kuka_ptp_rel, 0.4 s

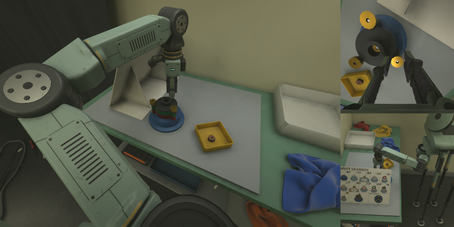R joints -74 115 77 98 63 98 -138, 674 161 126, 0 0 -100, 94 33 0, 31. Torso joints 577. Base. Head 18 45. Camera 233 25 459, 67 22 -71, 31 -95 0

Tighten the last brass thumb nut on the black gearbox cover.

PTP_REL {A1 -0.08, A2 0.39, A3 0.40, A4 0.04, A5 -0.32, A6 -0.39, A7 -15.32}
GRIP(20.8)
SET_torso({t1 0.9})
